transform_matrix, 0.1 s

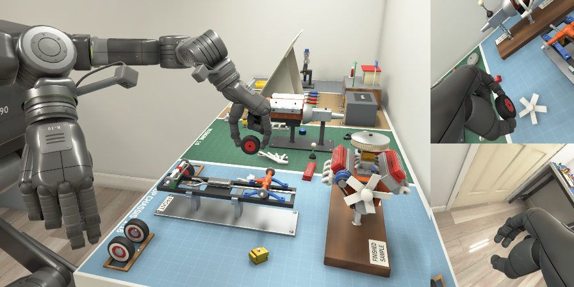R 513 -321 912, 0 0 -100, 62 -78 0, 19, tips 15 30 124, 24 64 125, 6 64 125, -10 40 66, -22 40 59. L 639 104 874, -1 1 -100, -100 -1 1, 24, tips 15 -19 124, 15 -72 126, 6 -43 64, -10 -41 57, -21 -40 52. Base. Camera 790 -640 1181, -28 88 -38, 96 29 -2
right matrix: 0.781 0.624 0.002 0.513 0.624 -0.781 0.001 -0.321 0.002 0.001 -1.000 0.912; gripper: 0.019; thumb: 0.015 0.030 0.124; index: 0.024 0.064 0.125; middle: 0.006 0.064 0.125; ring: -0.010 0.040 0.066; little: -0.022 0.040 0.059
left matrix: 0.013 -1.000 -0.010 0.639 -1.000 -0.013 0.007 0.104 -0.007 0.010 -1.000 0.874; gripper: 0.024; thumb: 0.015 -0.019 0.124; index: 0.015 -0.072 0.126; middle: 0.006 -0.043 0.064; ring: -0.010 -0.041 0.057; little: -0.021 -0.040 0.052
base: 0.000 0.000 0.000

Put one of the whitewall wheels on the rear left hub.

right matrix: 0.781 0.624 0.002 0.513 0.624 -0.781 0.002 -0.321 0.003 -0.001 -1.000 0.912; gripper: 0.020; little: -0.021 0.040 0.059
left matrix: 0.021 -1.000 -0.001 0.683 -1.000 -0.021 0.010 0.068 -0.010 0.001 -1.000 0.872; gripper: 0.009; thumb: 0.016 -0.030 0.123; index: 0.016 -0.061 0.124; middle: 0.006 -0.044 0.064; ring: -0.010 -0.042 0.057; little: -0.021 -0.041 0.051
